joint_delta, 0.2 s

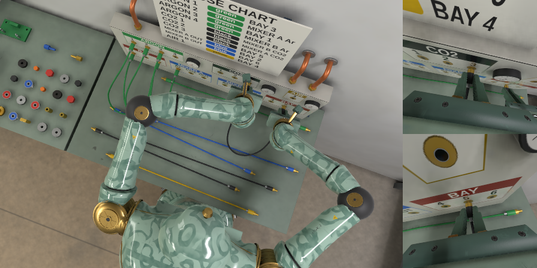R joints 118 32 -126 103 -143 60 -106, 621 -172 913, 63 1 -77, 2 -100 0, 15. L joints 118 8 -105 86 -136 85 -121, 621 -5 1028, 63 0 -77, 0 -100 -1, 15. Torso joints 266. Base. Camera 255 35 2072, 15 5 -99, 35 -94 0

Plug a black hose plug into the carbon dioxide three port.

R488489505458514479484485 L490493499463499480484486 B500500500
